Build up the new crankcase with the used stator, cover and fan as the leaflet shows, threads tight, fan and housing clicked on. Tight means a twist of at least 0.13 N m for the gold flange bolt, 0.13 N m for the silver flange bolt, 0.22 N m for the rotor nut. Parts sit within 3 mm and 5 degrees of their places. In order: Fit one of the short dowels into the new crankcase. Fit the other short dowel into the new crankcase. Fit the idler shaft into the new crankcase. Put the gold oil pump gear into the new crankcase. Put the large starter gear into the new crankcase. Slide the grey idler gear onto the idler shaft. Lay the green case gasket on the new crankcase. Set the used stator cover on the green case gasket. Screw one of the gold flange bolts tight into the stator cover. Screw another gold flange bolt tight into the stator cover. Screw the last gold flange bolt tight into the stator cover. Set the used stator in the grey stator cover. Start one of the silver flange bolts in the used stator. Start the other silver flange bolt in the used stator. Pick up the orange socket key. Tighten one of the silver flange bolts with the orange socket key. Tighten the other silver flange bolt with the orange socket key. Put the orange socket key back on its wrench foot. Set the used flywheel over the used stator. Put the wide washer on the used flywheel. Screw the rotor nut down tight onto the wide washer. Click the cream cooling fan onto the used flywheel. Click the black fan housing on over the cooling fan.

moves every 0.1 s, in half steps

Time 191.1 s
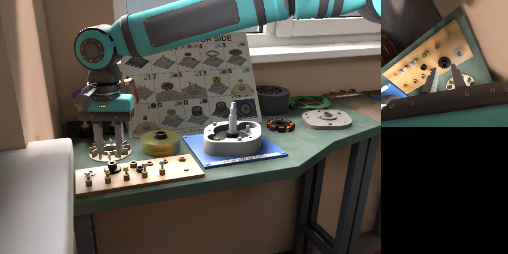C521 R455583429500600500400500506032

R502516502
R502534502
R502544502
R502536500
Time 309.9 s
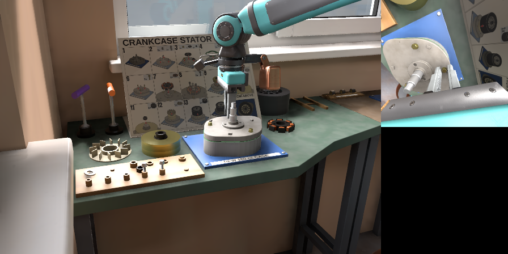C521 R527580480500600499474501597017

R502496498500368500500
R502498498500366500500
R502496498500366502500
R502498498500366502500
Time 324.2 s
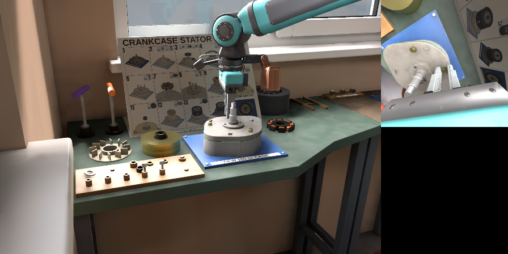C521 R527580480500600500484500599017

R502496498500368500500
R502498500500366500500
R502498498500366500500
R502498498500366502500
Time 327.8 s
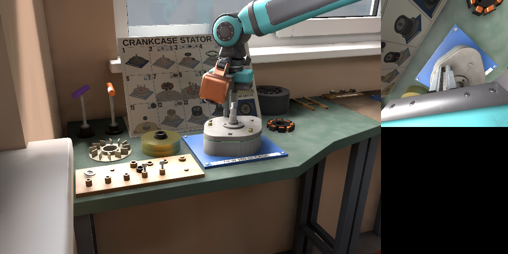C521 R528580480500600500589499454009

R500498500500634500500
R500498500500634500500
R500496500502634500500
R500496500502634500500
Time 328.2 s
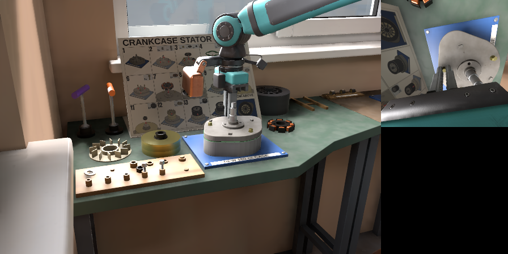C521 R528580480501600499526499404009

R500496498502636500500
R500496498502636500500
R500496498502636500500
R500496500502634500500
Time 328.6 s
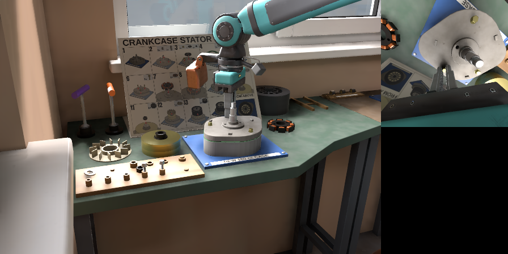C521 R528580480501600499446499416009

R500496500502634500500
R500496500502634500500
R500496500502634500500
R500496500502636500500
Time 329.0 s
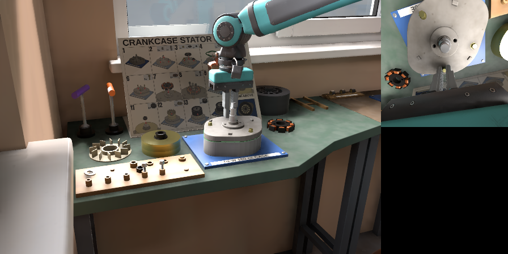C521 R528581480500600499401500483009

R500496500502636500500
R500496498502634500500
R500496498502634498500
R500496498500634498500
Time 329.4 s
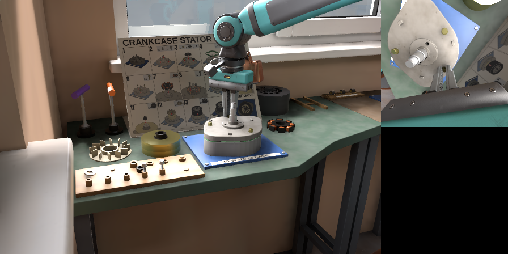C521 R528581480500600500421500562009

R500496500500636500500
R500496500500636500500
R500496500500634500500
R500496498500624500500
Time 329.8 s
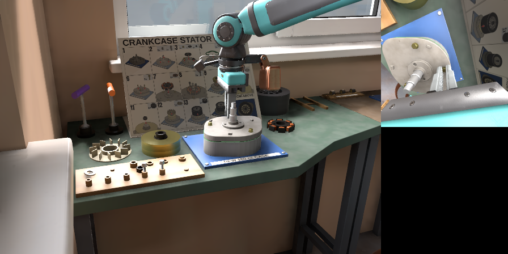C521 R528581480500600500493500600009

R500496498500608500500
R500496498500572500500
hold
hold
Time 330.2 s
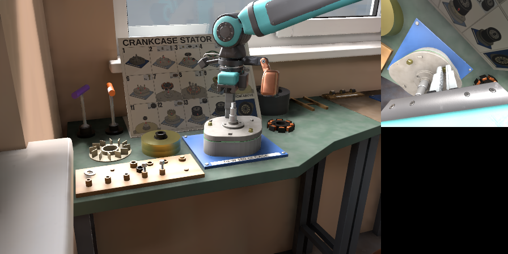C521 R528581480500600500533500595009

hold
hold
R500496500500500500510
R500496500500500500508
hold
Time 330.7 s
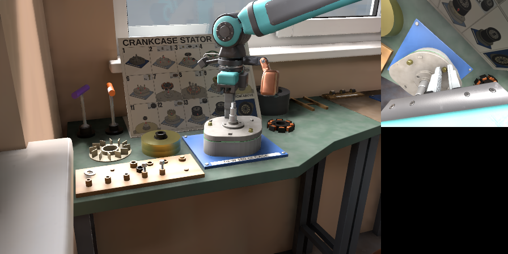C521 R527580481500600500533500594017

hold
R502496498500486500500
R502496498500458500500
R502498498500424500500
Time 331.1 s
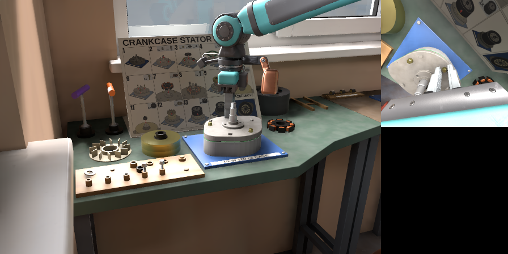C521 R527580481500600499524500597017

R502498498500394502500
R502498498500376502500
R502496498500370502500
R502496498500368500500
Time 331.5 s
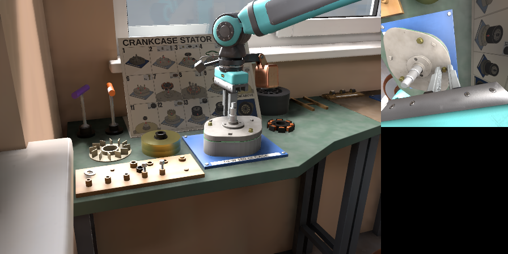C521 R527580480500600499455501589017

R502498498502366500500
R502498498502366500500
R502498498500366502500
R502496498500366502500
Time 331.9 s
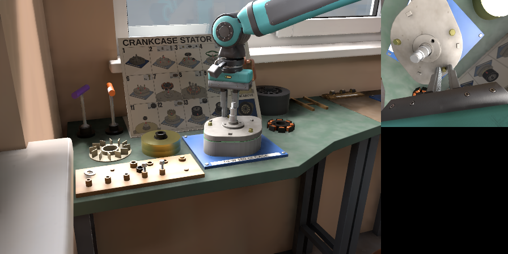C521 R527580480501600500404501526017

R502496500500366502500
R502496498500366502500
R502498498500368500500
R502498498500368500500
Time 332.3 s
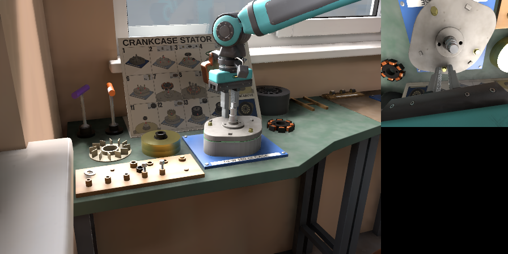C521 R527580480500600500416500446017

R502498500500366500500
R502498500500366502500
R502498498500366502500
R502496498500366502500
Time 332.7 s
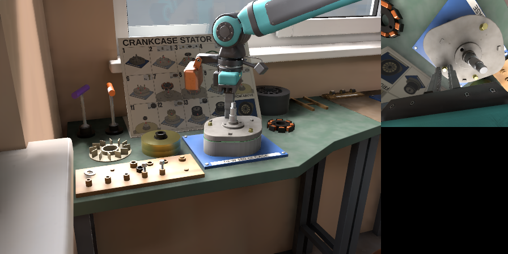C521 R527581480500600500483500401017

R502496498500366500500
R502496500500368500500
R502498498500368500500
R502498498498366500500
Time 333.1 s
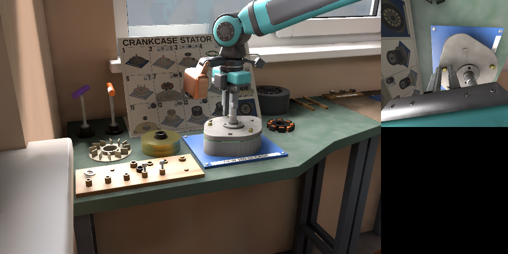C521 R528580480500600500561500421017

R502498498498366500500
R500498500500376500500
R500498500500394500500
R502498498500416500500
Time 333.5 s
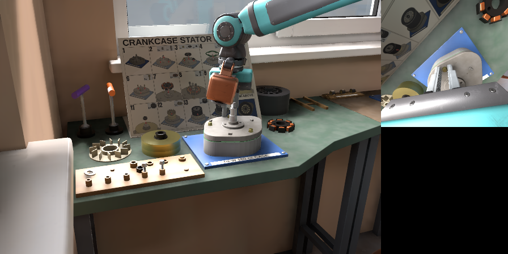C521 R527580480500600500599500487017

R502498498500436500500
R502498498500458500500
R502498498500478500500
hold
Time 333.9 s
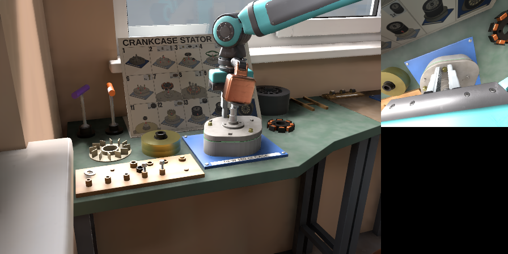C521 R527581480500600499598500518017

hold
R502496500500500500483
hold
hold
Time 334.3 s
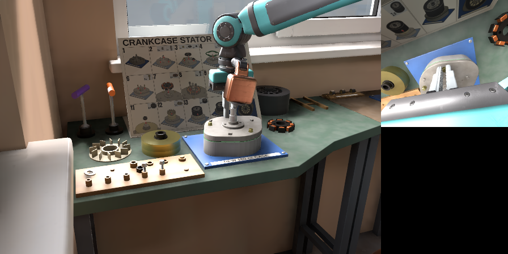C521 R528581480500600499598500519009

hold
R500498498500512500500
R500498498500534500500
R500498498502566500500
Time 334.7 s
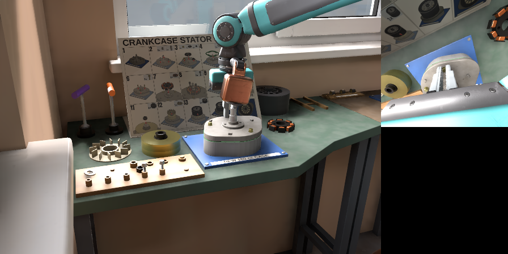C521 R528581480500600499600500507009

R500498498502596500500
R500498498500618500500
R500498498500628500500
R500498498500630500500
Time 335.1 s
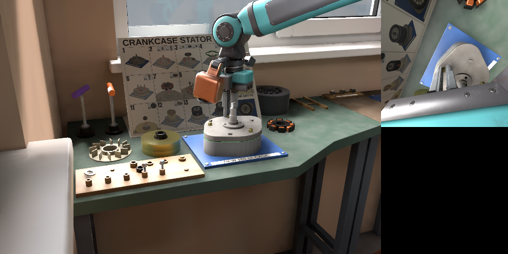C521 R528581480501600499580499440009

R500496498500630500500
R500496498502630502500
R500496498502632502500
R500496498502632500500
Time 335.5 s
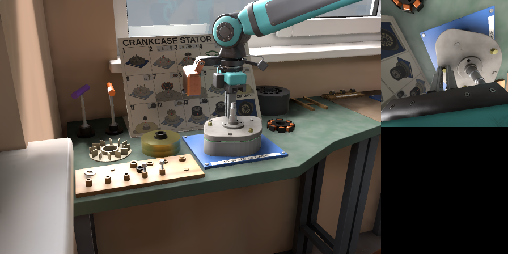C521 R528581480500600499512499401009

R500496498500632500500
R500496500502630500500
R500496500502630500500
R500496500502630500500
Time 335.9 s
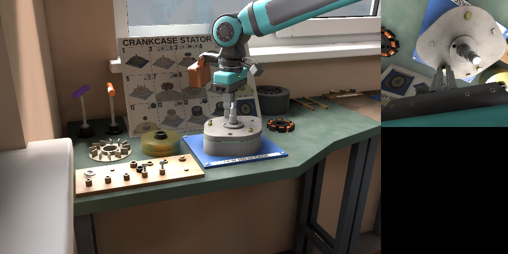C521 R528581480500600499436500423009

R500496500502632500500
R500496500502632500500
R500496500502630500500
R500496500502630500500
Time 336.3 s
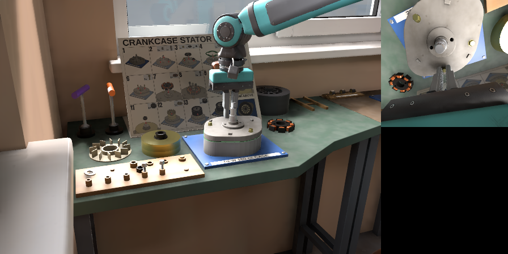C521 R528581480500600499400500493009

R500496500502630500500
R500496500502632498500
R500496500500632498500
R500496500500630500500
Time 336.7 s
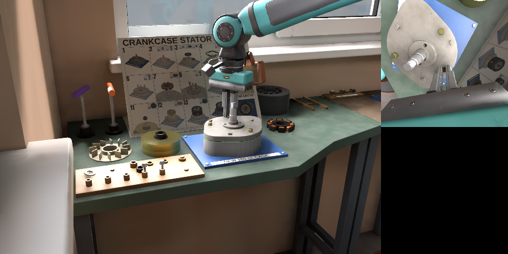C521 R528581480500600499426501567009

R500496500500630500500
R500496500500620500500
R500496498500600500500
R500496500500568500500
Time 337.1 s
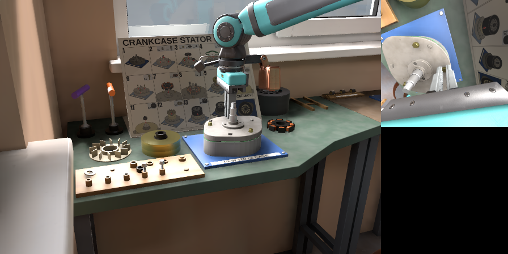C521 R527581480500600500485500599010

R502496500500536500500
R502496500
hold
hold
R502496500500502500510
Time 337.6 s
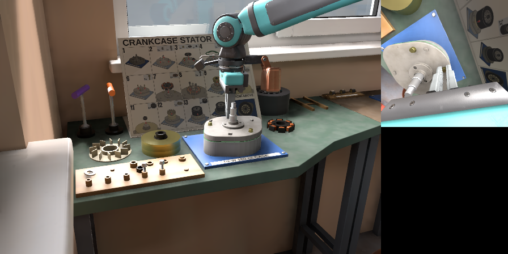C521 R527581480500600499495501600010

R502496500500502500508
hold
hold
R502494498
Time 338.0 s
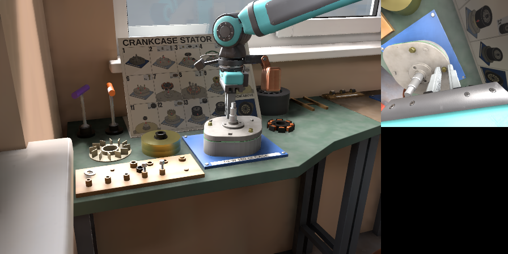C521 R528581481500600499496501600018

R502470498
R504444497
R512434502
R528444510
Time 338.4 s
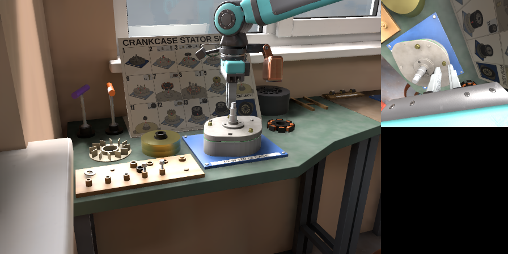C521 R529572481500600499496501600018

R559474527500504500500
R592504542500506500540
R618528554500512500540
R629540560502516500540
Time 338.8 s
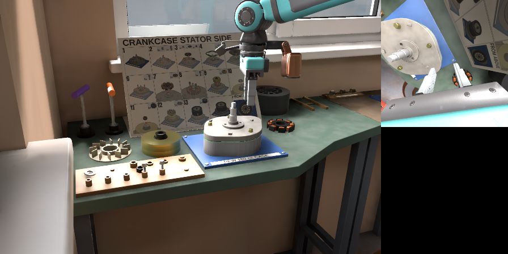C521 R545573489499600499500501600054

R631548560502520500540
R625554559502520498538
R605554548502518498500
R579550536502514498500
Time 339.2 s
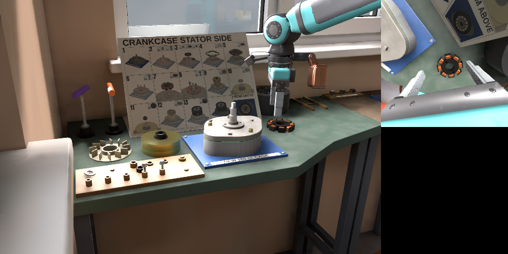C521 R565583499500600499512501599100

R546534519
hold
R506502499500502500500
R502498498
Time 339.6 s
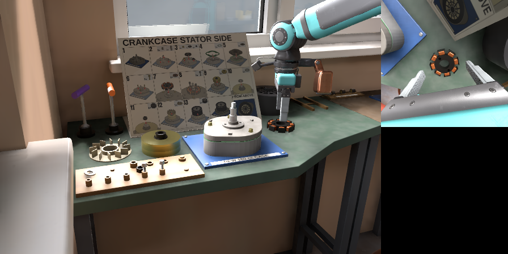C521 R569586500500600499515501599100

hold
R502500498
R502520498
R502540498
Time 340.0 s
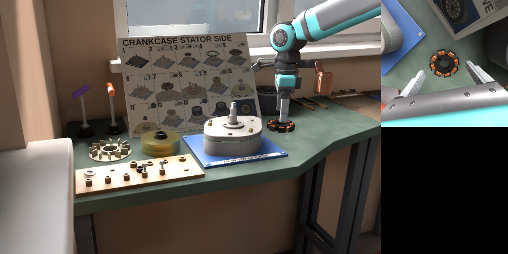C521 R570588500500600499515501599100

R502550498
R500544498
R502526498
hold
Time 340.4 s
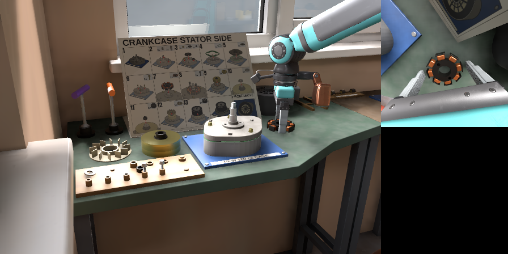C521 R569596500500600499515501599100

hold
hold
R500498498502500500460
R500498498502500500460
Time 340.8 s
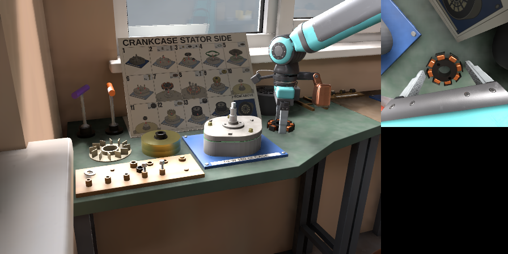C521 R569596500500600500515500599087

R502498498500500500460
R502496500500500500460
R502496500500500500490
R502496500500500500490
R502496498500500500490
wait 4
R500482498
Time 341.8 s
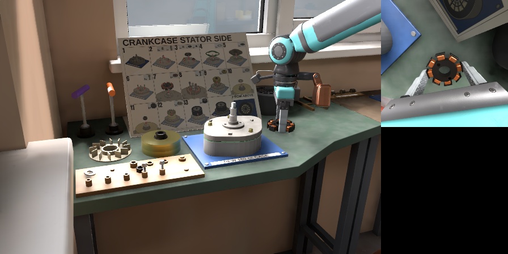C521 R570596500500600500515500599081

R500462498
R495430493
R487402484500498500500
R467390469
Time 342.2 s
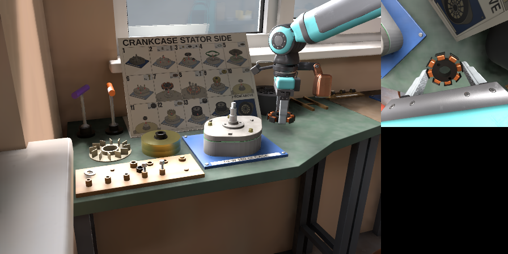C521 R568586499500600500514500599081

R448392454500496500500
R425408435
R408422421500496502500
R397438411
